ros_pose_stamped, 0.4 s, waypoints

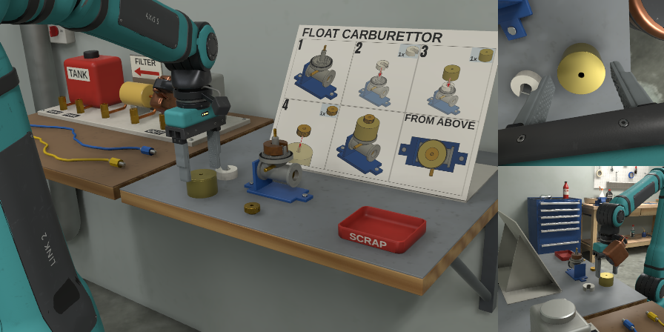R 434 203 849, 0 0 -100, -99 -16 0, 69. Camera -188 -653 1231, 62 71 -34, 74 -67 -6
pose: {position: {x: 0.4339, y: 0.2029, z: 0.8488}, orientation: {x: 0.763, y: -0.646, z: 0.002, w: 0.002}}
gripper: {position: 0.0695}

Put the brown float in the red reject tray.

pose: {position: {x: 0.4490, y: 0.1846, z: 0.9473}, orientation: {x: 0.763, y: -0.646, z: 0.002, w: 0.001}}
